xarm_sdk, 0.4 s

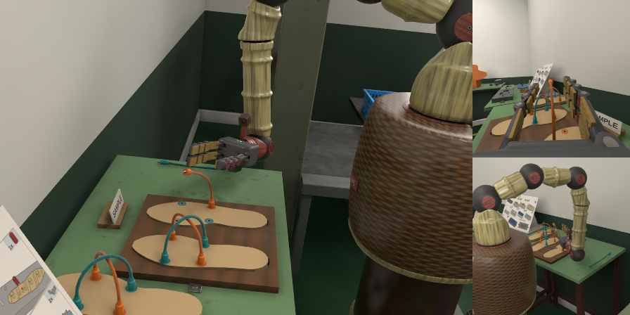R 549 56 159, 46 86 21, 88 -47 1, 56. Camera 537 1000 589, -5 -91 -41, -100 1 9
arm.set_servo_cartesian([548.6, 55.7, 159.3, 2.3, -77.6, -120.2])
arm.set_gripper_position(361)

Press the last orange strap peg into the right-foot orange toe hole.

arm.set_servo_cartesian([560.8, 78.3, 156.8, 2.4, -81.5, -119.0])
arm.set_gripper_position(181)
